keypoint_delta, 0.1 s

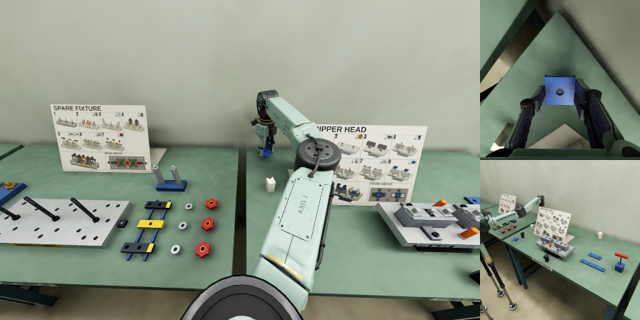R 126 483 633, 6 100 -5, 72 -1 69, 50. Base. Head 1 41. Camera 538, 0 65 76, 100 0 0

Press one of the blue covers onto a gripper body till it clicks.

R500481465505499506492500493
